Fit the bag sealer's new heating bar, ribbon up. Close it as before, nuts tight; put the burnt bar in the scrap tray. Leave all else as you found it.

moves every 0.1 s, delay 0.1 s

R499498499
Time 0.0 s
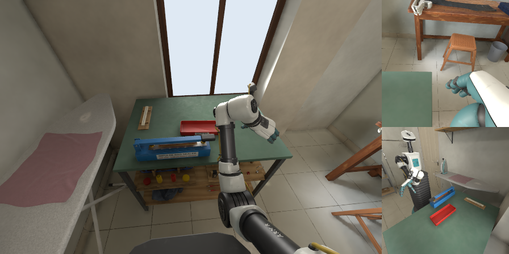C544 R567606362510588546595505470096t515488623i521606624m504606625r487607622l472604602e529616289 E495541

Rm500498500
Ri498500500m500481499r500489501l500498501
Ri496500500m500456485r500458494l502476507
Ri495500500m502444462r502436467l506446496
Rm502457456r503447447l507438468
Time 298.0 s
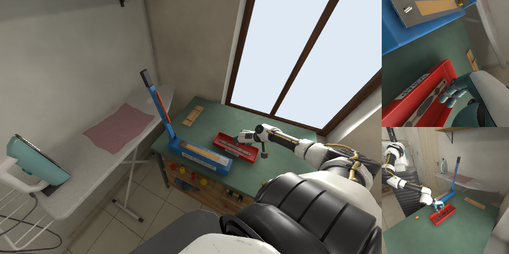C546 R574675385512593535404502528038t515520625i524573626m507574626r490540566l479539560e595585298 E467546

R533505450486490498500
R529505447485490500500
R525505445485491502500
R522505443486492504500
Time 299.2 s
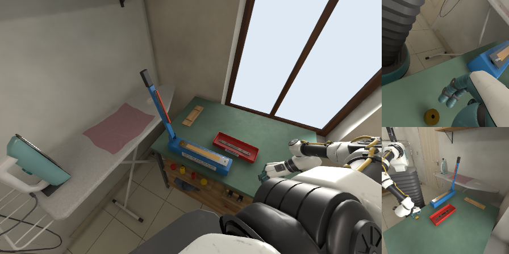C546 R596684332500600500400500500038t515520625i524573626m507574626r490540566l479539560e602569296 E467546

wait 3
R497497500
hold
hold
R498497500
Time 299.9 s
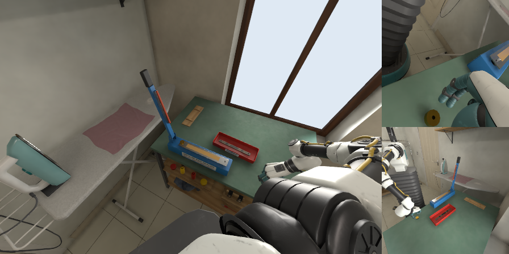C546 R595684332500600500400500500038t515520625i524573626m507574626r490540566l479539560e602569296 E467546

hold
hold
R498505499
R498513499
R498519499
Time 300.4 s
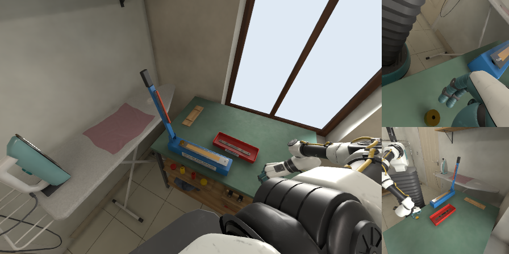C546 R595685332500600500400500500038t515520625i524573626m507574626r490540566l479539560e602570295 E467546

R498518499
R498511499
hold
hold
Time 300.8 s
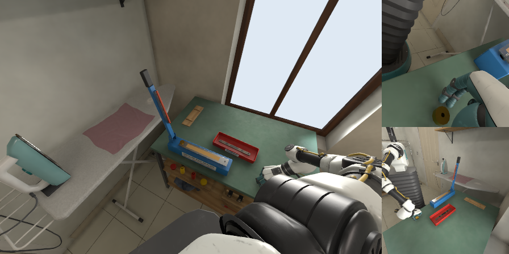C546 R595691332500600500400500500038t515520625i524573626m507574626r490540566l479539560e601581290 E467546

hold
Rt500506500i500493500m500494500
hold
Ri500493500m500494500
Rt500505500i500493500m500494500
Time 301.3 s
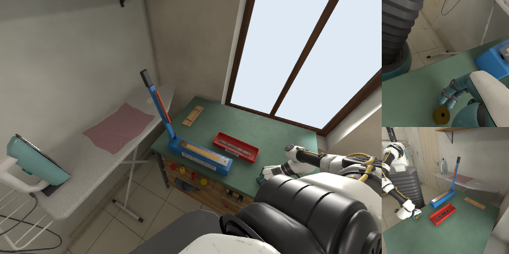C546 R595691332500600500400500500030t515524625i524568626m507570626r490540566l479539560e601581290 E467546

Rt500504500i500493500m500494500
Rt500505500i500493500m500494500
Rt500501499i499497499m500499499
Rt501508498i499495498m500497498r500500499l500500499
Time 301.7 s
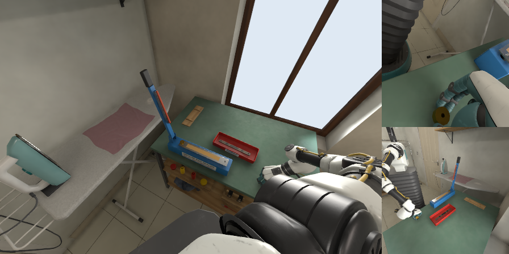C546 R595691332500600500400500500021t514526625i524562627m507564626r490540566l479539560e601581290 E467546

Rt502515496i498493497m499495497r500500497l500500497
Rt502519495i498491497m499493497l501500497
Rr500500497
Rr500500497l501501498
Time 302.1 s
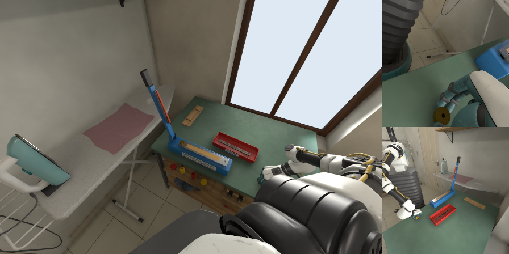C546 R595691332500600500400500500019t515528624i524561626m506563625r490540564l479539557e601581290 E467546

Rl501500498
Rr500500497l500500498
Rr500500497l500500498
R499496500
R499490500500499499500r500501497l500501498
